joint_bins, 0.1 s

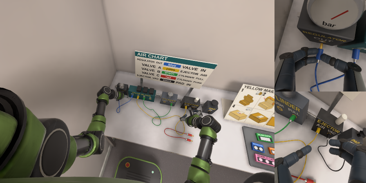R joints 15 -7 98 34 -80 28, 535 -259 115, 70 -6 -71, 36 -83 42, 40, tips 0 -29 129, 12 28 131, -12 28 130. L joints 16 8 71 48 -68 57, 593 277 44, 45 6 -89, 13 -99 0, 5, tips 0 9 127, 12 -13 133, -12 -14 130. Torso joints 822. Base. Camera 102 17 964, 52 13 -84, 24 -97 0

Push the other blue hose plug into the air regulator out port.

128 128 128 128 128 128 81 128 128 128 128 128 128 128 128 128 128 129 126 128 128 128 0 128 128 128 128 128 128 128 128 128 128 128 128 128
